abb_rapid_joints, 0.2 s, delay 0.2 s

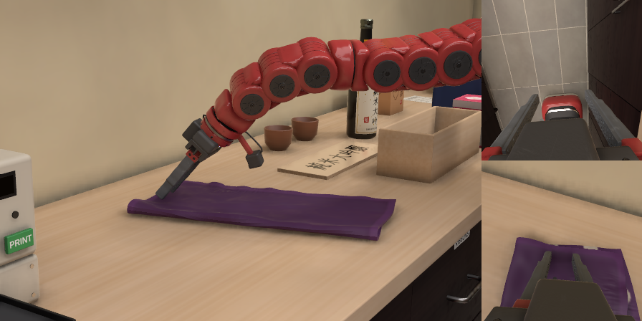R joints 27 22 13 5 -9 -18 31, 544 -761 29, 15 -62 -77, -97 -24 0, 35. L joints 10 34 -22 -2 7 -30 33, 659 -49 95, 0 0 -100, 0 -100 0, 80. Torso joints 698. Camera 1584 57 407, -82 -52 -24, -54 84 1
T_ROB_R: MoveAbsJ [26.8,22.5,13.3,5.2,-9.2,-18.3,30.6], vmax, fine, tool0;
T_ROB_R: g_MoveTo 35.2;
T_ROB_L: MoveAbsJ [9.9,33.6,-21.7,-2.2,7.3,-29.6,32.9], vmax, fine, tool0;
T_ROB_L: g_MoveTo 80.0;
Set_torso [698.0];

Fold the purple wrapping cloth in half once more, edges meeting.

T_ROB_R: MoveAbsJ [27.9,23.9,12.3,2.2,-13.2,-15.4,33.2], vmax, fine, tool0;
T_ROB_L: MoveAbsJ [9.0,33.4,-21.1,-2.1,6.8,-29.8,32.7], vmax, fine, tool0;
